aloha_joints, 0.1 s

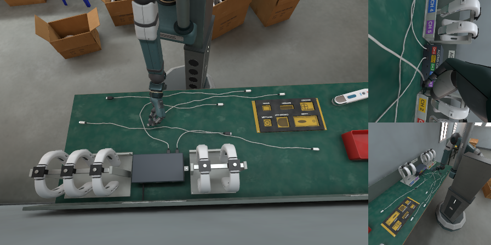R joints -98 58 115 -49 -58, 5 565 92, 44 55 -71, -77 64 2, 6, tips 15 32 125, 16 59 126, 7 45 63. Torso joints 716. Base. Camera -265 821 989, 12 -31 -94, -96 -27 -3
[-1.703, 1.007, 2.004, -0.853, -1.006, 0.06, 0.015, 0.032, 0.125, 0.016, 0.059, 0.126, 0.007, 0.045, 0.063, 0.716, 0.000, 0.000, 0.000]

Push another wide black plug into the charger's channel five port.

[-1.703, 1.007, 2.003, -0.853, -1.005, 0.00, 0.016, 0.042, 0.122, 0.018, 0.048, 0.123, 0.007, 0.045, 0.063, 0.716, 0.046, 0.002, 0.073]
